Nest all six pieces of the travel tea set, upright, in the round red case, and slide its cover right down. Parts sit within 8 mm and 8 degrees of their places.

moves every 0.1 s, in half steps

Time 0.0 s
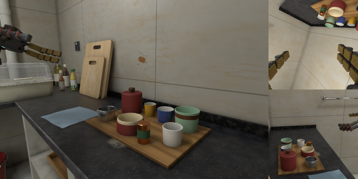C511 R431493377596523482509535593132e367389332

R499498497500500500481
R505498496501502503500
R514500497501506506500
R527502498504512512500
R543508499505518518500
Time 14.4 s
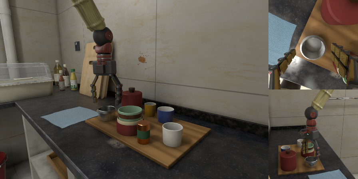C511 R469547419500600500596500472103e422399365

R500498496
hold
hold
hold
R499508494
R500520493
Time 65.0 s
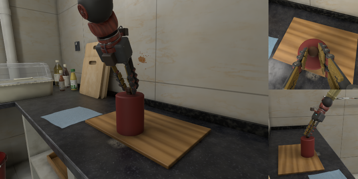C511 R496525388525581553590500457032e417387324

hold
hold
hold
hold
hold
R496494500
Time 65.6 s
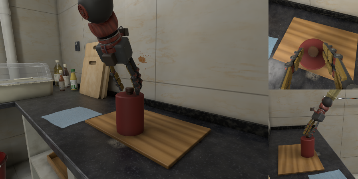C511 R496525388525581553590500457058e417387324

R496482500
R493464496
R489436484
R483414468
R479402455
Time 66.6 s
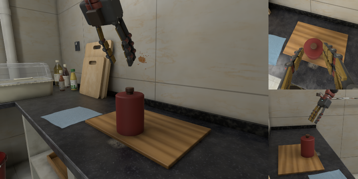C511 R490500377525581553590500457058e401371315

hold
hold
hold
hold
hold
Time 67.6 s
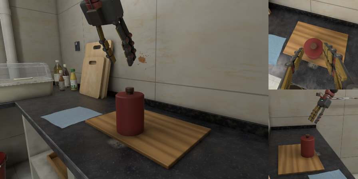C511 R490500377525581553590500457058e401371315

done
